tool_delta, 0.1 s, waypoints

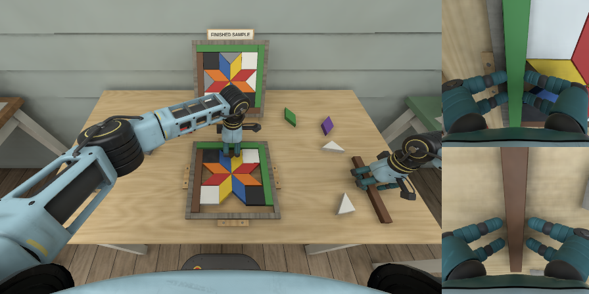R 479 569 244, 0 100 0, -100 0 2, 33, tips 19 -24 109, 19 24 109, -19 24 109, -19 -24 109. L 34 555 381, 0 100 0, 0 0 -100, 18, tips 19 17 109, 19 -17 108, -19 -17 108, -19 17 108. Base. Head 0 55. Camera 567, 0 82 57, 100 0 0

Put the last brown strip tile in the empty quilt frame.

R500500500500500498498t500502500i500498500m500498500r500502500 L500500500500500500485t500496498i500506496m500506496r500494496 B500500500 E501500
